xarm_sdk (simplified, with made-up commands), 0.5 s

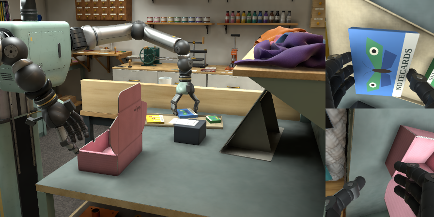R 494 -292 994, 26 40 -88, -45 86 25, 47, tips 0 -33 145, 23 32 147, 0 32 146, -23 31 147. L 555 458 906, 7 -11 -99, 80 60 -2, 84, tips 0 53 145, 23 -50 146, 0 -50 147, -23 -49 147. Base. Camera 1117 -1032 1352, -40 88 -26, 91 42 0
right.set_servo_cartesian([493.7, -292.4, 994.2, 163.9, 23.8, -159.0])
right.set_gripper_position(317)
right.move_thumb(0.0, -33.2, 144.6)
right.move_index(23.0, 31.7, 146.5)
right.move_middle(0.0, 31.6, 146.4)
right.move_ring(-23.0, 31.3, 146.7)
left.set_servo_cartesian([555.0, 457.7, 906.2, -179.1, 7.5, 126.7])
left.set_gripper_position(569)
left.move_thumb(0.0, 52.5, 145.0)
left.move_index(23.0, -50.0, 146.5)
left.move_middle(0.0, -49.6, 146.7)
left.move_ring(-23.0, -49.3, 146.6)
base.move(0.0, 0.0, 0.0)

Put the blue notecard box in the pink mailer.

right.set_servo_cartesian([494.4, -292.1, 993.9, 163.9, 23.8, -159.0])
right.set_gripper_position(321)
right.move_thumb(0.0, -33.3, 144.5)
right.move_index(23.0, 31.8, 146.5)
right.move_middle(0.0, 31.7, 146.4)
right.move_ring(-23.0, 31.4, 146.7)
left.set_servo_cartesian([554.0, 458.5, 935.2, -179.0, 7.4, 126.9])
left.set_gripper_position(469)
left.move_thumb(0.0, 42.0, 145.0)
left.move_index(23.0, -45.4, 146.5)
left.move_middle(0.0, -43.1, 146.7)
left.move_ring(-23.0, -42.8, 146.6)
base.move(0.0, 0.1, 0.0)
